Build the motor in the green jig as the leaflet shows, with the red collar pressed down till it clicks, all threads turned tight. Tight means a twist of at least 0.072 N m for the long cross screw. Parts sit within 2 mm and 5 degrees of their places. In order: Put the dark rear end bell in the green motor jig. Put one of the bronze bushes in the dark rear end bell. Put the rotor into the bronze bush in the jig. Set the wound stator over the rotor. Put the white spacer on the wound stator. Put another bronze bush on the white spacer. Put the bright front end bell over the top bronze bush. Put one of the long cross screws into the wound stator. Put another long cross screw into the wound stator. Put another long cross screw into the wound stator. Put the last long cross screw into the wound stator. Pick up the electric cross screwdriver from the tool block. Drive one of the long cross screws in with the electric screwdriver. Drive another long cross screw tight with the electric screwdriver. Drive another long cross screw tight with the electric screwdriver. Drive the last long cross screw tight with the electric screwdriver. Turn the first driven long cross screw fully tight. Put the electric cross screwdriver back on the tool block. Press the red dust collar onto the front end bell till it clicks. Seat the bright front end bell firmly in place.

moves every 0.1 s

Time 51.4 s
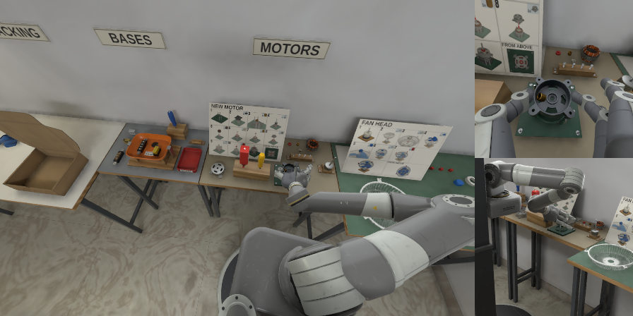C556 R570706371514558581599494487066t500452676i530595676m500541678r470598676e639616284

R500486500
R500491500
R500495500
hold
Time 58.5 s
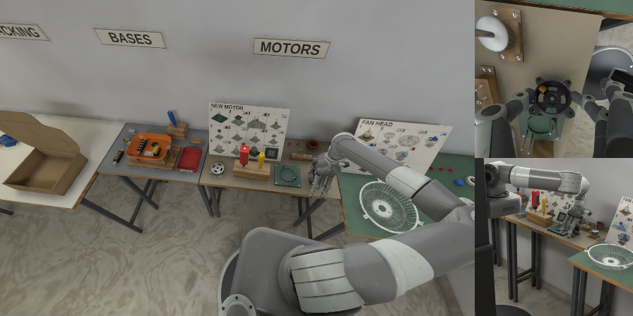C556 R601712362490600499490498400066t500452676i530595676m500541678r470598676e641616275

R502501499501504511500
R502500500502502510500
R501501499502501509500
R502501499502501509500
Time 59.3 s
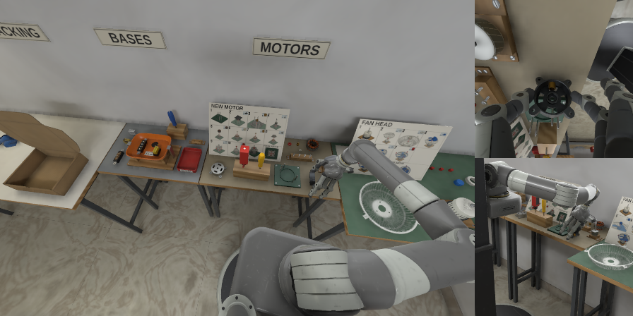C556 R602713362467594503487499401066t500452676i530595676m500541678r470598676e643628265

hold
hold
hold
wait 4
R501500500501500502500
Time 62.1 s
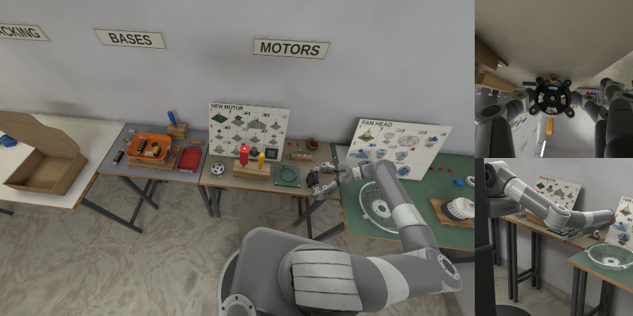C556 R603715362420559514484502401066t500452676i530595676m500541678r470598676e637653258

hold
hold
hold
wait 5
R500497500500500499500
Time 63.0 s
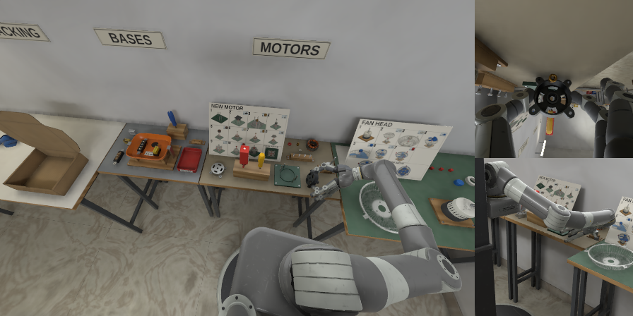C556 R603715362420558515483502401066t500452676i530595676m500541678r470598676e637654258

R499495500
R497492500500500498500
R496490500499500496500
R497489501498499493500
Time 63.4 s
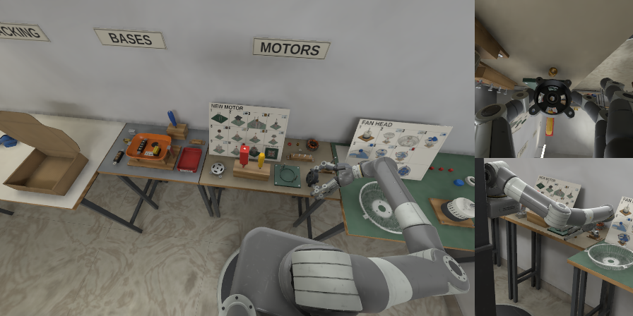C556 R602712362423563514484502401066t500452676i530595676m500541678r470598676e638651257

R497488501498498490500
R497490501498497486500e507477503
R497493501498497483500e507474505
R498494501497497482500e506472509
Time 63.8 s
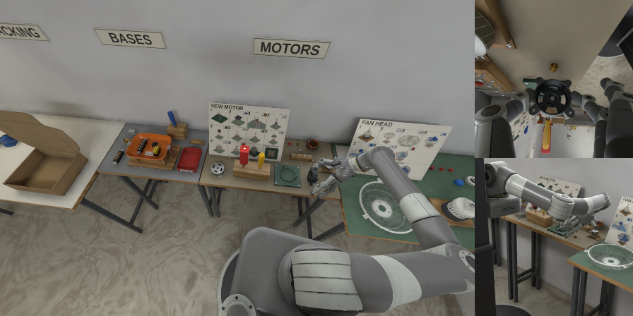C556 R601708362439579508488501401066t500452676i530595676m500541678r470598676e641640258

R498494501497497482500
R498494501498496482500
R498495500498494482500
R497496500499493483500e501474515
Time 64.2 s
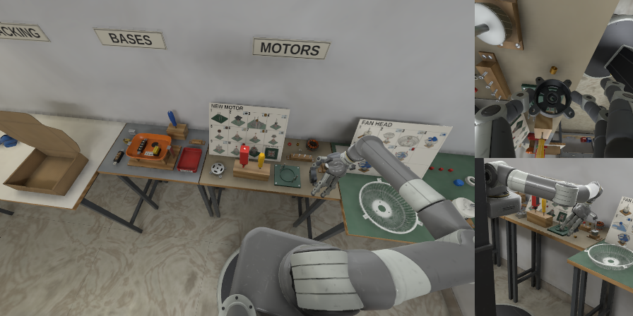C556 R601707362462593502496500400066t500452676i530595676m500541678r470598676e643627264

R497496501501492484500e499480516
R497496501501491484500e500479516
R497496501501491483500e498478517
R497497500501491483500e497479516
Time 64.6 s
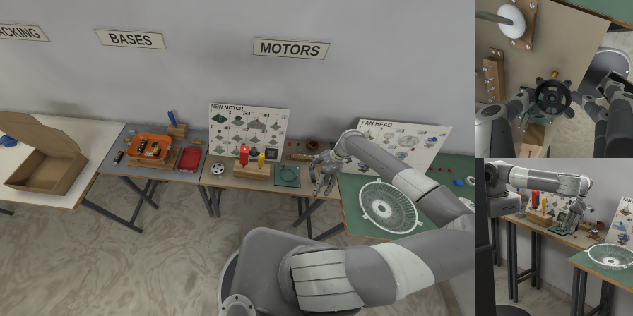C556 R600706363487599500510501400066t500452676i530595676m500541678r470598676e642618271

R497496500501491484500
R497496500501491484500
R496497500501490484500e493481520
R496498500502490484500e494486517
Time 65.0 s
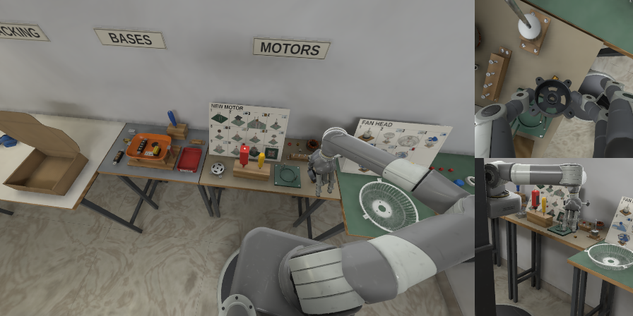C556 R599704363511599502524499403066t500452676i530595676m500541678r470598676e640608279

R496497500503489485500e494488515
R496497500504488487500e496492510
R495498499504487488500
R496498499505486489500
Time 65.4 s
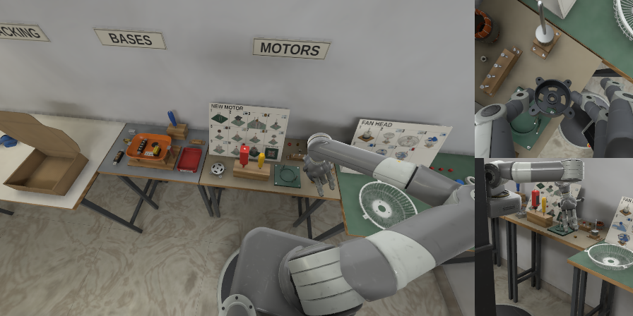C556 R598703363530595512542498409066t500452676i530595676m500541678r470598676e638605284

R496498499506485490500
R496498499506485490500e502503496
R496498498506486490500e500505499
R495498499506486490500e502504497
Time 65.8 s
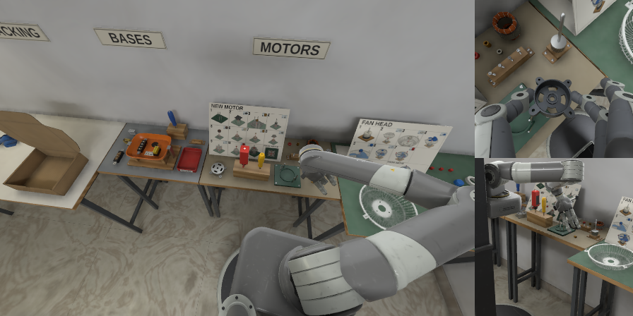C556 R596702363539588528561498421066t500452676i530595676m500541678r470598676e638605283

R494498500506485491500e502505496
R492499500507485492500e502506495
R489499501507485492500e503510495
R486500501508485493500e503513494
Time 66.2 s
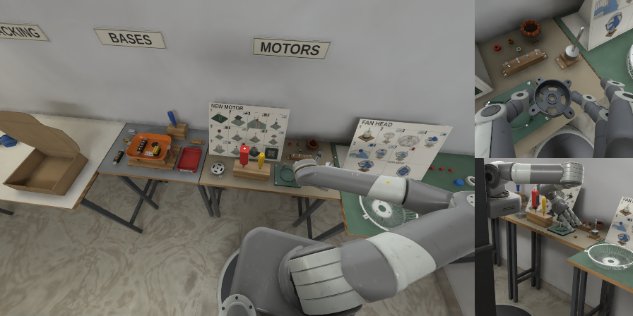C556 R592701364541579546578496437066t500452676i530595676m500541678r470598676e639608281

R484501502508484495500e503511492
R483500503508484495500e504510492
R483500504508484495500e503511492
R481501505508483496500
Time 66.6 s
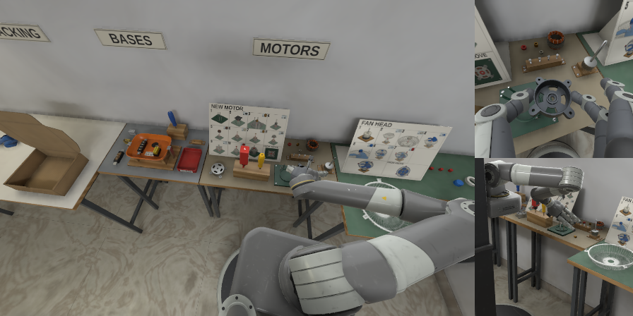C556 R584702366533569564591496458066t500452676i530595676m500541678r470598676e640613279

R479502506508483496500
R477502506508484497500
R475504507507485498500
R479505507506487499500
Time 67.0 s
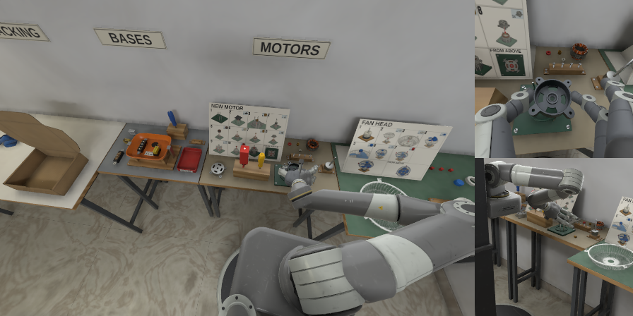C556 R574703369519560578598495480066t500452676i530595676m500541678r470598676e640615279

R485506506504491500500
R492505503502495500500
R496504501501498500500
R499502500501499500500
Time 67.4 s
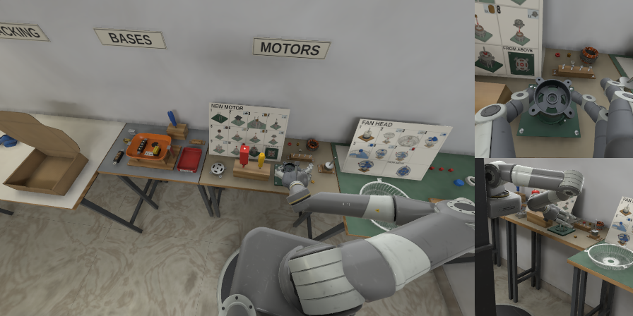C556 R570705371514557581599495487066t500452676i530595676m500541678r470598676e640617280

hold
R501500500
hold
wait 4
R500500500499499501500
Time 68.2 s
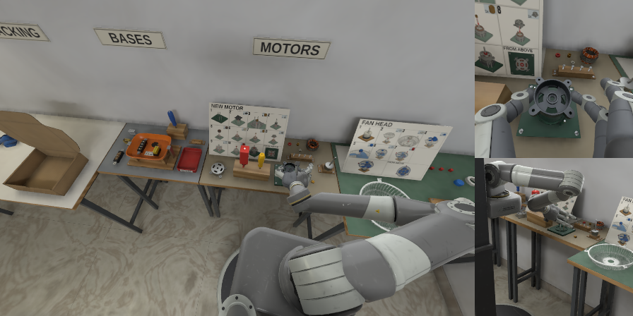C556 R571705371514557581599495487066t500452676i530595676m500541678r470598676e640617280

R500501500498499501500
R501501500498499500500
R500502500
R500503500
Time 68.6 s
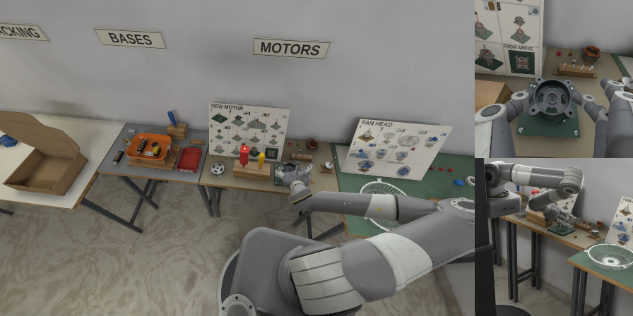C556 R571706371512559580599495489066t500452676i530595676m500541678r470598676e640615280

R500504500
R500505500
R500506500
R500505500
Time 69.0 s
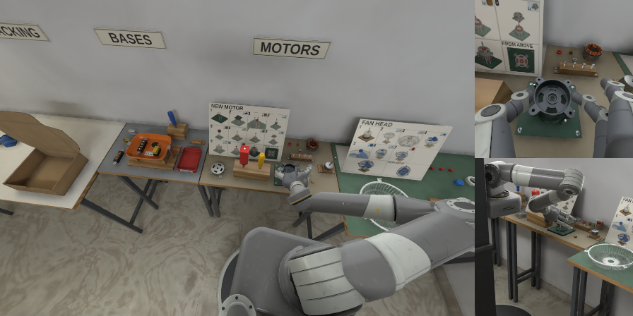C556 R571708371512559580599495489066t500452676i530595676m500541678r470598676e640617281

R500505500
R500505499
R500505500
R500505500
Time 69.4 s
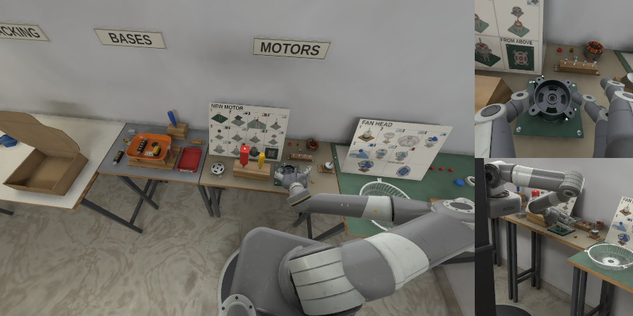C556 R571710371512559580599495489066t500452676i530595676m500541678r470598676e640619281

R500505500
R500505500
R500505499
R500505499
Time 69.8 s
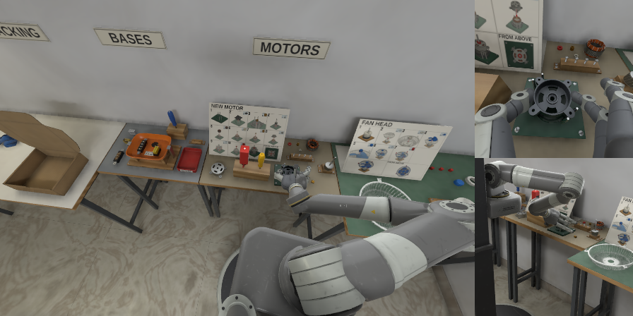C556 R571713371512559580599495489066t500452676i530595676m500541678r470598676e640621281

R500505500
R500505500
R500505500e500507498
R500505500
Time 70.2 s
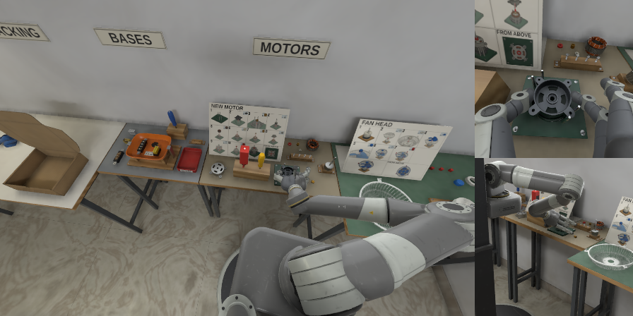C556 R571715371512559580599495489066t500452676i530595676m500541678r470598676e640623281

R500505500
R500505500
R500504499
hold
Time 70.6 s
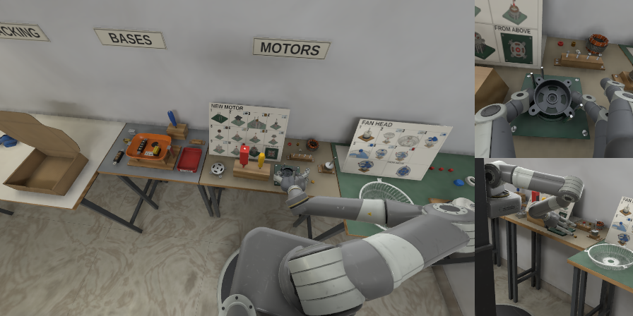C556 R571717371512559580599495489066t500452676i530595676m500541678r470598676e639625281

R500501500
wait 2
R500500500t500509499m500488498
Rt500499500m500499500
R500499500t500498500m500501500
R500498500t500497500m500502500
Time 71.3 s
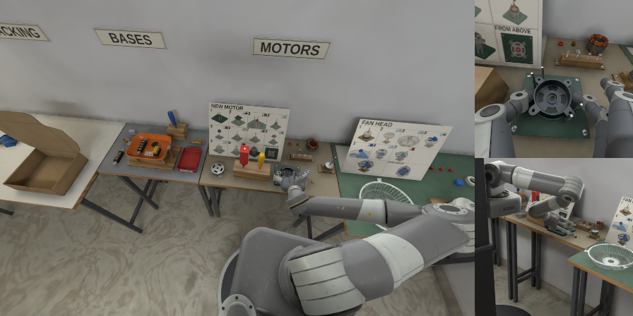C556 R571717371512559580599496489070t500450676i530595676m500543678r470598676e639625281

R500495500t500497500m500503500
R500491500t500493500i500509496m500509500r500508496
R500484500t500494500i500517491r500516491
R500478500t500497500i500517490r500520487
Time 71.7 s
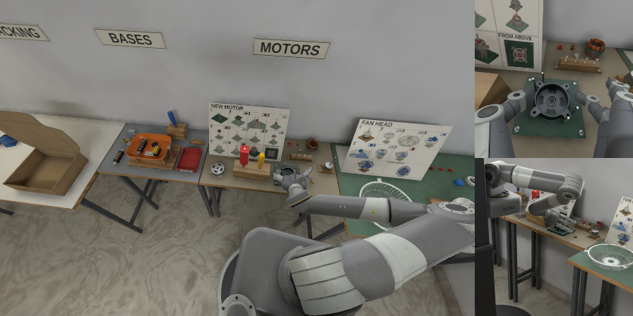C556 R571712371512559580599495489083t500445676i530606671m500551678r470609669e640622281

R500475500i500516489r500515489
R500476500i500514489r500510492
R500482500i500511492r500508493
R500489501i500507495r500505496
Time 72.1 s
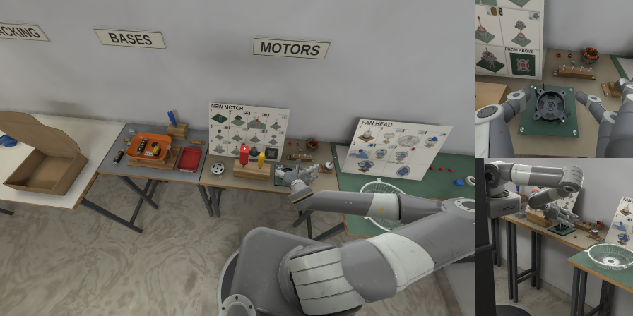C556 R571703371512559580599495488084t500445676i530623658m500552678r470621660e640613280

R500495501r500504496
hold
Ri500500499
hold
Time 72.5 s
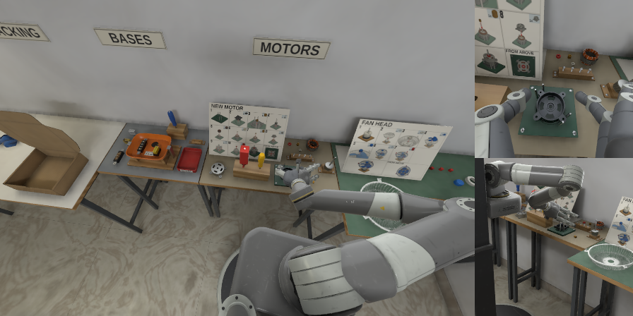C556 R571702371512559580599495489084t500445676i530622660m500552678r470624657e640612280

Ri500503497
Ri500503497
Ri500503497
Ri500503497
Ri500503497
Ri500503497
Ri500505496
Rt500495502i500505496m500506502
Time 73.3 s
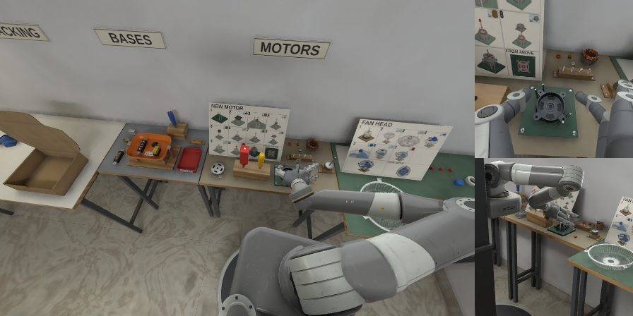C556 R571702371512559580599495489085t500445676i530620662m500553678r470625657e640612280

Rt500486504m500518503
Rt500471502i500504496m500526502
Rt500472500m500530498
Rt500476497m500521497
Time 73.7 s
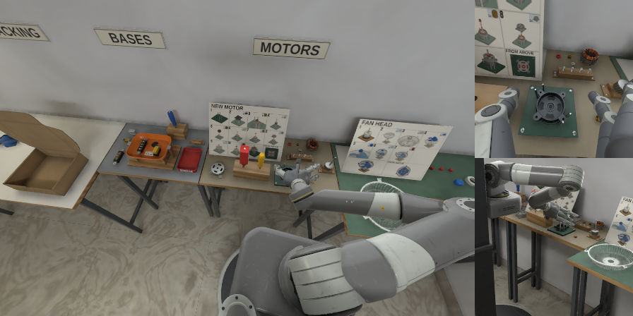C556 R571702371512559580599495489144t500417678i530624657m500584680r470625657e640612280

Rt500488497
Rt500493498
Rt500497499
Rt500502499m500496500
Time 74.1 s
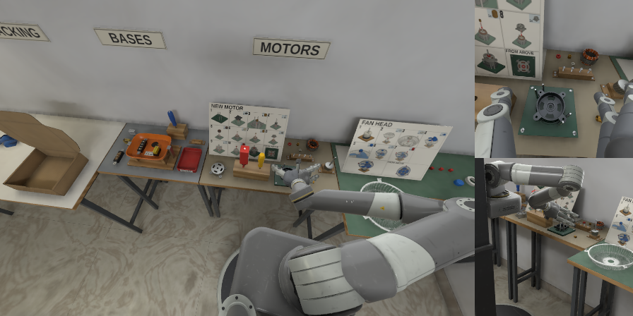C556 R571702371512559580599495489152t500407676i530625657m500590678r470625657e640612280

R500498500500501500500t500512500m500488500
R500496500499504500500m500488500
R499493500498508501500t500510499m500489499
R499490500497511501500t500508499m500489499
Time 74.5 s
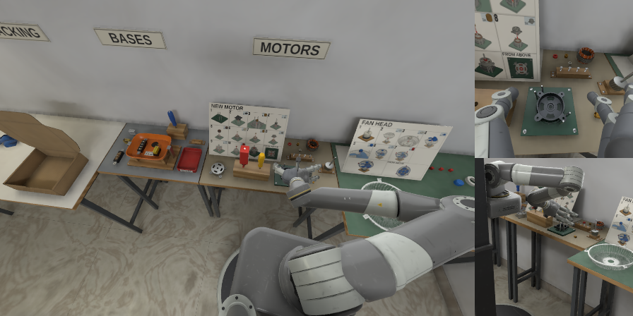C556 R571700371516560578598496482133t500420676i530625657m500576678r470625657e640613281

R500488501497513500500t500507500m500489500
R501489501496515500500t500507500m500488500
R502494500496516501500t500507500m500487500e491521521
R505498499496516501500t500507499m500488500e491520519
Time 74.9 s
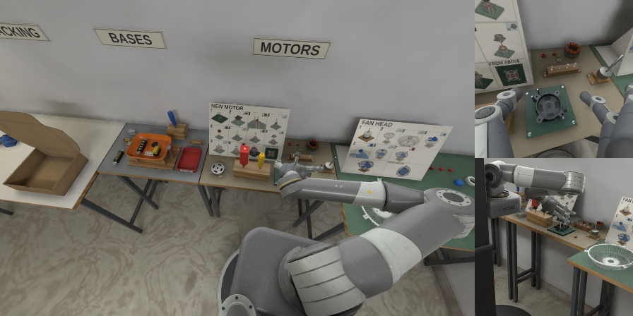C556 R572696370533565568591496459107t500429676i530625657m500559678r470625657e637619289

R508502498496516501500t500508499m500488500e491516518
R509505498497516501500t500509500m500488498e493513516
R510508499497516502500t500509500m500488493e492511515
R511508499496516502500t500510500m500488488e491508515
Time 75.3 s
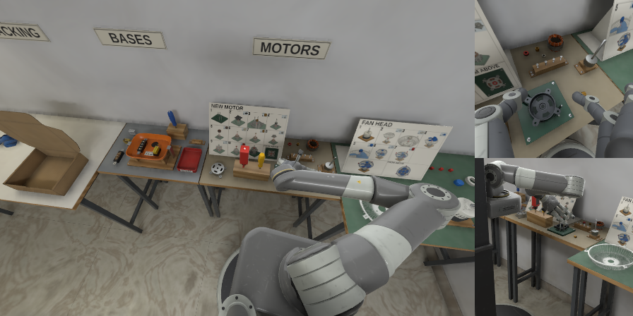C556 R576698369546570555579496439081t500438676i530625657m500543673r470625657e634625295

R511508498496516502500t500510500m500487485e492502515
R511507498497516502500t500510500m500489489e492500514
R511507498496516502500t500510498m500490494e491497515
R512508498496516502500t500512491m500492498e492494514
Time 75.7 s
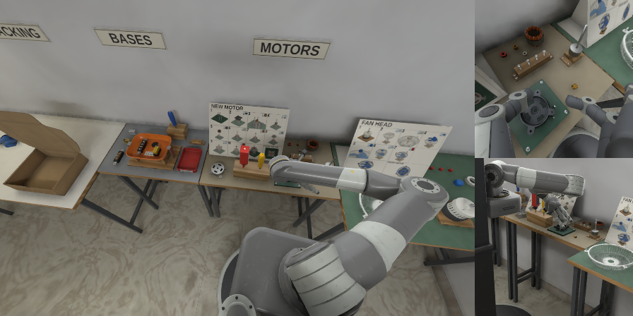C556 R581702368555574538562494422056t500450675i530625657m500529660r470625657e631626301

R512508499496516502500t500512487e493492513
R511508498496516502500t500512484m500497500e494491512
R511507498497516503500t500511489e494491510
R512507498498516503500t500508494e496495506
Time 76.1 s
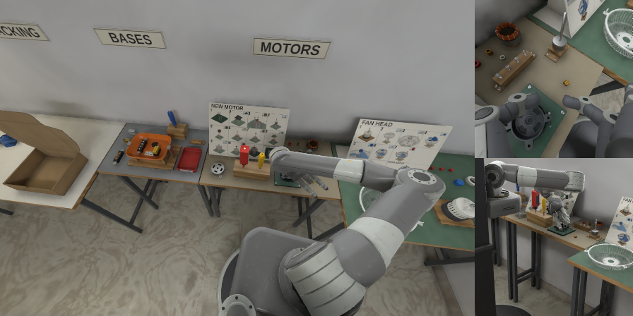C556 R587705367560578521541492409035t500466658i530625657m500525660r470625657e628622306

R512508498498516503500t500506499e498496504
R511508498498515504500t500505501e499498502
R511508498498515504500t500498502i500499501m500496499r500499501e500500500
R513507498499516504500t500503500i500500501m500499500r500500501e500501499
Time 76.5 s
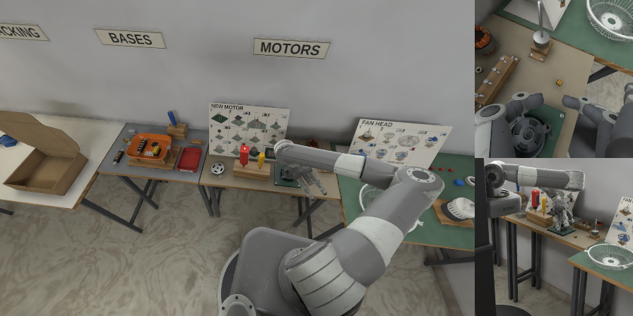C556 R592709365558581504519492402030t500470658i530625657m500523660r470624657e627622307

R513508498499516504500m500501500
R512508497499515504500
R512507498499515504500e502502497
R512508498499515504500i500501499r500501499e502504497
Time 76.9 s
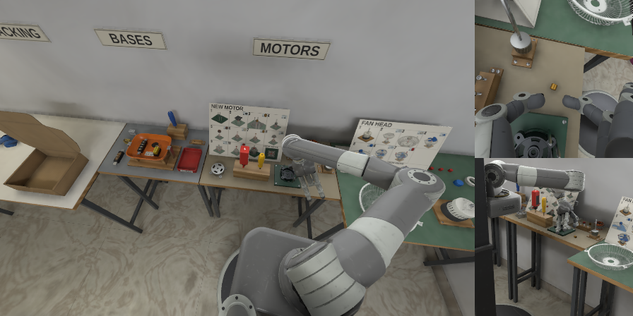C556 R597713364552585490495491401029t500473658i530623658m500525660r470623658e628622306

R513508497499515504500e503504495
R513507497499515504500e503502495
R511507498499514504500e503503495
R510506498499512503500r500502498e503503495
